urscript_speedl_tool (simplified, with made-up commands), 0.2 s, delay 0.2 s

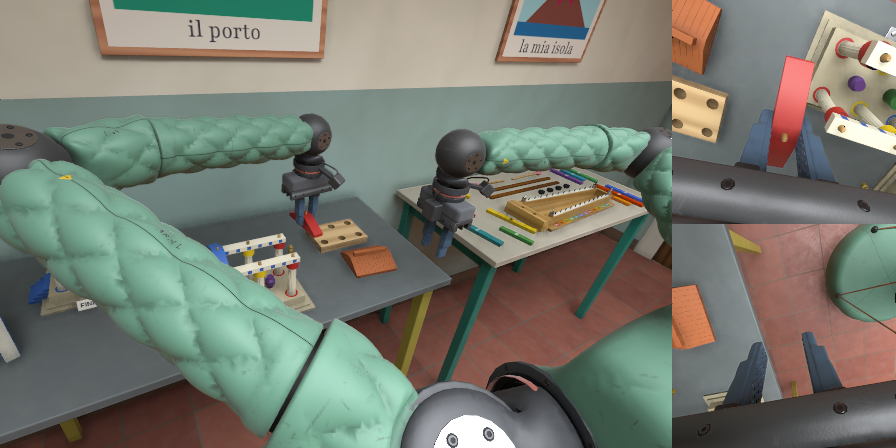R 252 440 647, 0 100 0, 48 0 -88, 36. L -29 472 770, 0 100 1, -81 0 -59, 23. Camera 651, 5 53 85, 100 -9 0

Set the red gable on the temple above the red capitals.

right: speedl(in_tool([0.000, 0.000, 0.000, 0.00, 0.00, 0.00]), a=5)
right: rq_move(172)
left: speedl(in_tool([0.061, 0.107, 0.022, -0.03, -0.03, 0.26]), a=5)
left: rq_move(252)
